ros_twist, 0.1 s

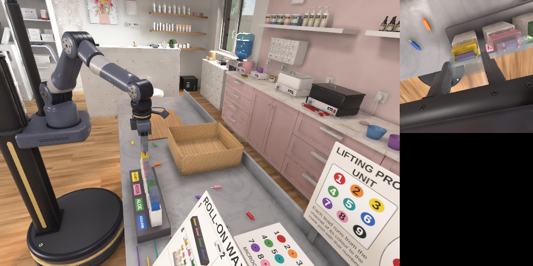R 422 -465 195, 0 0 -100, -1 -100 0, 49. Base. Camera 347 -1202 645, 34 81 -47, 93 -36 7

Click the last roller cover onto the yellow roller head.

twist: {linear: {x: 0.002, y: 0.015, z: 0.000}, angular: {x: 0.00, y: 0.00, z: 0.00}}
gripper: {position: 0.038}
cmd_vel: {linear: {x: 0.000, y: 0.000}, angular: {z: 0.00}}
